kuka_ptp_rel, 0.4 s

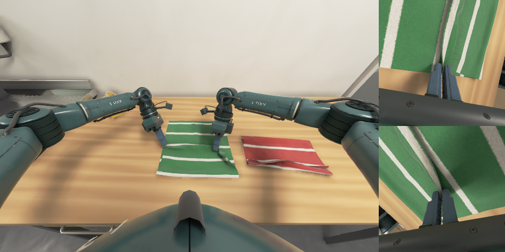R joints 83 28 -94 80 -74 89 -12, 450 -110 845, -37 12 -92, 82 -43 -38, 5. L joints 79 28 -93 66 -59 88 -50, 475 110 844, -46 -39 -80, -87 1 50, 4. Torso joints 347. Base. Head 0 43. Camera 112 0 1280, 73 0 -68, 0 -100 0

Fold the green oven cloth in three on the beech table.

R: PTP_REL {A1 0.34, A2 -1.33, A3 0.31, A4 -3.18, A5 0.30, A6 1.05, A7 -1.65}
R: GRIP(21.6)
L: PTP_REL {A1 0.42, A2 -1.72, A3 0.30, A4 -3.79, A5 0.21, A6 1.62, A7 -1.46}
L: GRIP(21.7)
